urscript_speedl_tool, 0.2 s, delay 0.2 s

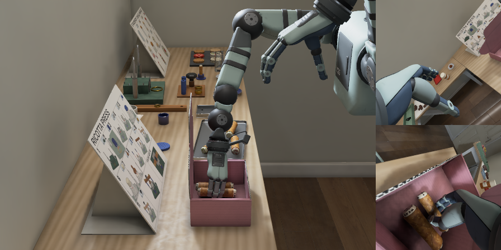R 67 765 1343, -13 97 20, -1 20 -98, 19, tips 13 24 104, 17 55 105, 3 56 104, -10 54 102. L 182 290 915, 0 100 0, 100 0 -3, 81, tips 13 10 103, 18 -89 104, 3 -89 105, -11 -90 102. Base. Camera 1638, -1 39 92, 100 2 0

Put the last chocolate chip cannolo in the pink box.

speedl(in_tool([0.003, -0.003, 0.004, 0.00, 0.00, 0.00]), a=5) # right
rq_move(186) # right
set_thumb([0.000, 0.000, 0.000]) # right
set_index([0.000, 0.000, 0.000]) # right
set_middle([0.000, 0.005, 0.001]) # right
set_ring([0.000, 0.000, 0.000]) # right
speedl(in_tool([0.000, 0.000, 0.000, 0.00, 0.00, 0.00]), a=5) # left
rq_move(0) # left
set_thumb([0.000, 0.000, 0.000]) # left
set_index([0.000, 0.000, 0.000]) # left
set_middle([0.000, 0.000, 0.000]) # left
set_ring([0.000, 0.000, 0.000]) # left
set_base([0.000, 0.000, 0.00])
